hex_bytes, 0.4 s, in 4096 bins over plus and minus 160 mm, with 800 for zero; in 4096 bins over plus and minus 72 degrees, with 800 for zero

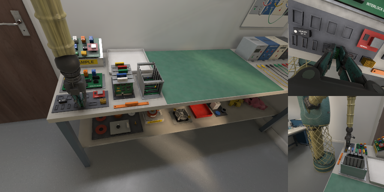R -271 547 471, 0 100 0, 98 0 22, 13. Base. Camera 580, 6 71 70, 100 -9 0

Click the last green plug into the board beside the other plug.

8177EF76A80080081DF1C800800800
